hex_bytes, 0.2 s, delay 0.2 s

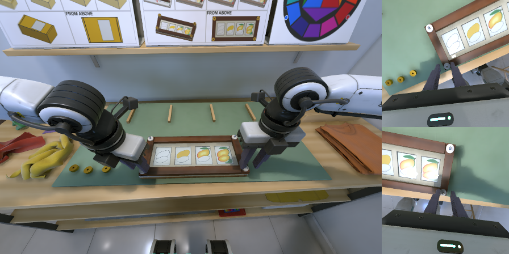R 186 372 199, 0 100 -1, 100 0 4, 34. L -161 371 189, 3 99 14, 97 0 -25, 34. Base. Head 0 46. Camera 443, 0 72 70, 100 0 0

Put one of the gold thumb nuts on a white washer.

8B0AD177B80B807701BC072F57180578E859A33AAC800800800800800
